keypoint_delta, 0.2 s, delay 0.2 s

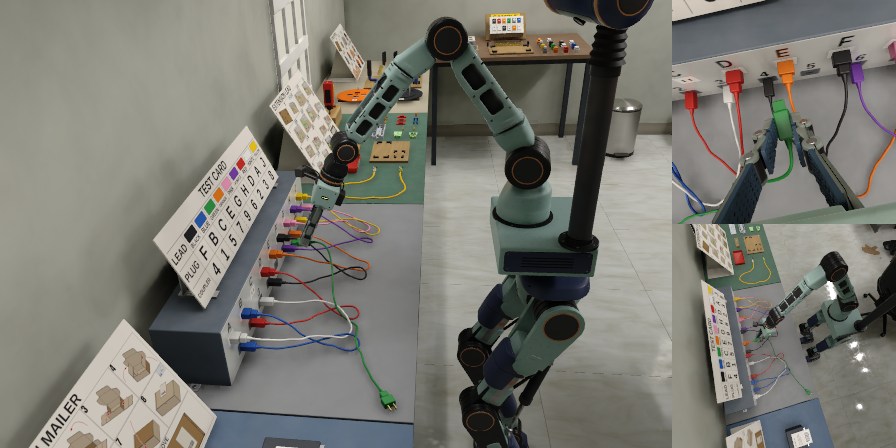R -135 799 1380, -43 90 1, 4 1 100, 20. Base. Camera 968, -3 48 87, 100 7 0

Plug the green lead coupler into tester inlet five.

R471572553500500531502500491 B500500500
